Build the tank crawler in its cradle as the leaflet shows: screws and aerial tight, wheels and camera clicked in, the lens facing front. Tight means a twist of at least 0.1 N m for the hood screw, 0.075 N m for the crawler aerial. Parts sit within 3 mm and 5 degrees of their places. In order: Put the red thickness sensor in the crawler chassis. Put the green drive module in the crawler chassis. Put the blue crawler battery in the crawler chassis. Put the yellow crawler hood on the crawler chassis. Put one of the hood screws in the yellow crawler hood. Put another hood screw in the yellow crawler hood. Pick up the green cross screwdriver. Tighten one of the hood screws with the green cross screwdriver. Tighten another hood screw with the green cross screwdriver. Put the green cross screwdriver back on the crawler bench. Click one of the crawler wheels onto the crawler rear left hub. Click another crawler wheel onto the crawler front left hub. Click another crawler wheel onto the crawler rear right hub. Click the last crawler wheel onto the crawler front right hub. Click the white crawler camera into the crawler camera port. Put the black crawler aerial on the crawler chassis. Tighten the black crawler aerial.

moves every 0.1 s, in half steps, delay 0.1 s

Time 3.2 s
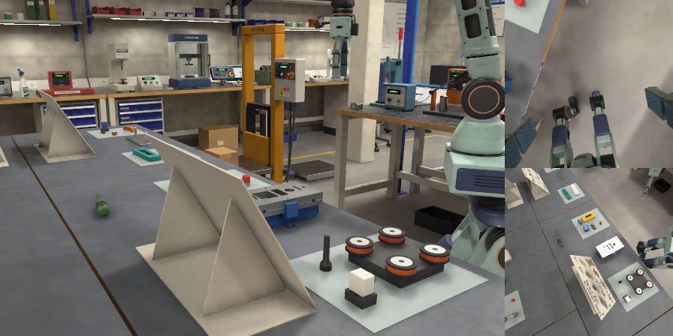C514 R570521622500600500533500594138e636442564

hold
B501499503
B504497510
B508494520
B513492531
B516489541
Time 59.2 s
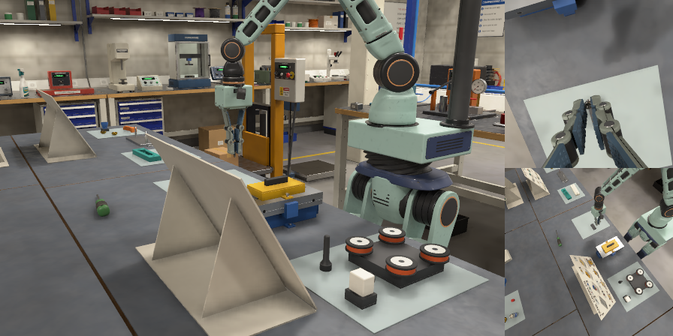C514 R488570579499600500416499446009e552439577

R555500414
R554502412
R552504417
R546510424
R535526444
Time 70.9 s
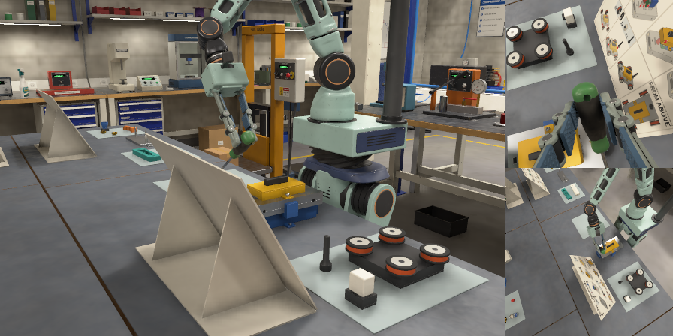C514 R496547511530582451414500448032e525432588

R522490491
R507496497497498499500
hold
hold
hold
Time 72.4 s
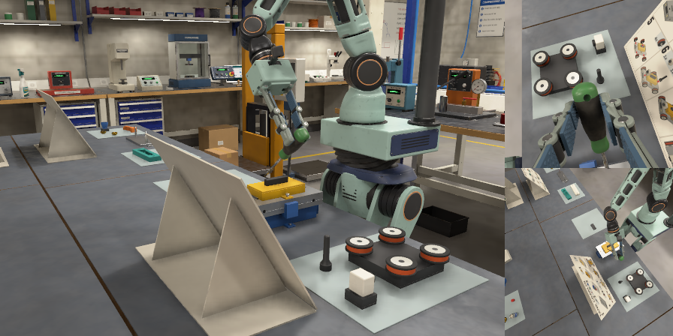C514 R525545498532579448415499447032e550431579

B481529501
B483525501
B486520500
B490514500
B495507500
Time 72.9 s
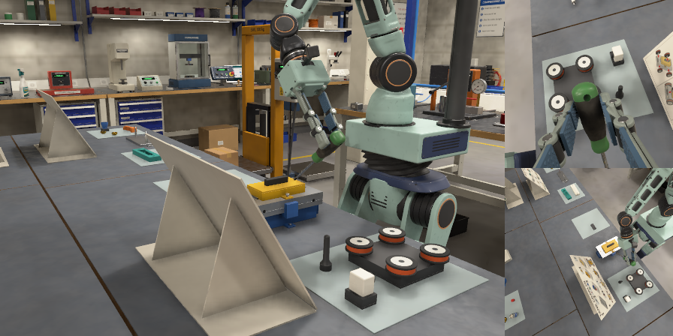C514 R542545491532579448416499446032e567431571

hold
hold
hold
hold
R499524503
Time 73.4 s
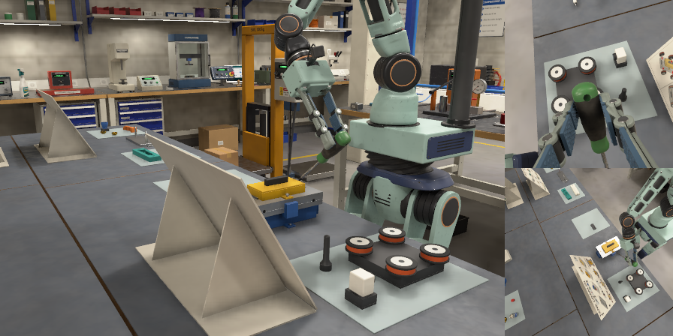C514 R544545490533579448416500446032e569431571

R497550503
R493562505
R493562509500502500500
R494560511
R492550512
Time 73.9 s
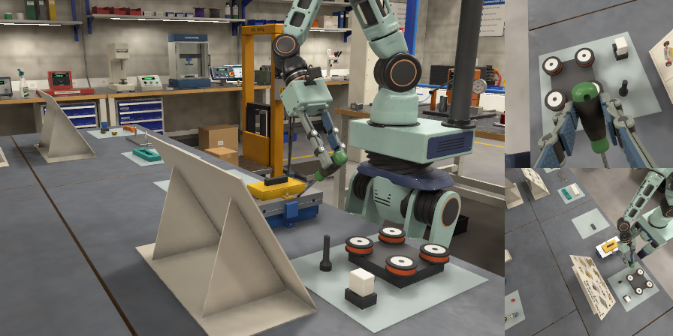C514 R543558491533579448416500446032e558436570

R489526520503500503500
R483498527509500505500
R482472534518500512500
R475462539527500519500
R477458542534500518500
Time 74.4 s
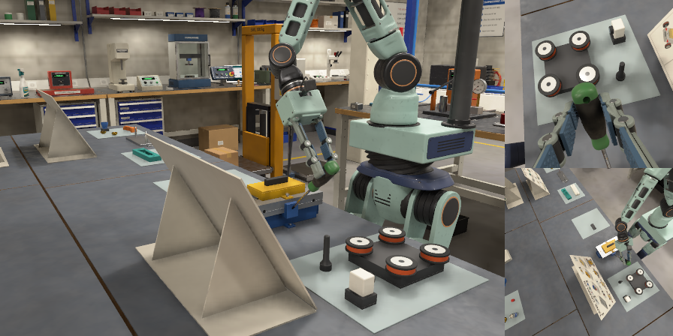C514 R539562497529583452415499447032e558436570

R471460545535500520500
R466466549535500520500
R469472550535500520500
R473480544529500518500
R477488533521500515500
